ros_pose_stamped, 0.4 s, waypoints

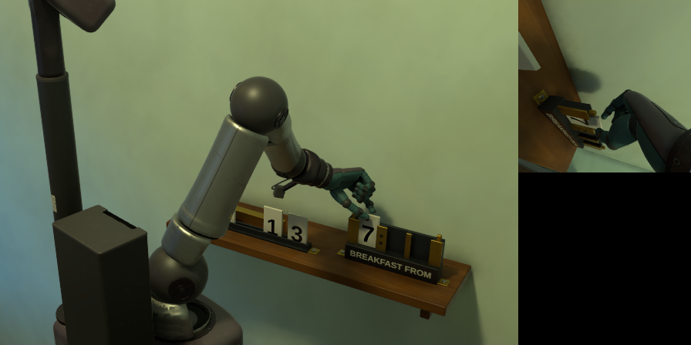R 580 -50 128, 22 -72 -66, 97 26 4, 9, tips 15 30 124, 15 65 125, 6 43 70, -10 41 65, -22 40 58. Camera -673 -927 935, 65 63 -43, 70 -71 0
pose: {position: {x: 0.5802, y: -0.0500, z: 0.1276}, orientation: {x: 0.562, y: 0.717, z: -0.238, w: 0.337}}
gripper: {position: 0.0091}
thumb: {thumb_x: 0.0152, thumb_y: 0.0297, thumb_z: 0.1238}
index: {index_x: 0.0152, index_y: 0.0647, index_z: 0.1253}
middle: {middle_x: 0.0065, middle_y: 0.0429, middle_z: 0.0701}
ring: {ring_x: -0.0097, ring_y: 0.0407, ring_z: 0.0646}
little: {little_x: -0.0217, little_y: 0.0398, little_z: 0.0579}

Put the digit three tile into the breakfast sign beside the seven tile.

pose: {position: {x: 0.5473, y: 0.0239, z: 0.1414}, orientation: {x: 0.565, y: 0.715, z: -0.233, w: 0.340}}
gripper: {position: 0.0088}
thumb: {thumb_x: 0.0152, thumb_y: 0.0290, thumb_z: 0.1239}
index: {index_x: 0.0152, index_y: 0.0647, index_z: 0.1252}
middle: {middle_x: 0.0065, middle_y: 0.0427, middle_z: 0.0733}
ring: {ring_x: -0.0097, ring_y: 0.0406, ring_z: 0.0653}
little: {little_x: -0.0214, little_y: 0.0396, little_z: 0.0584}
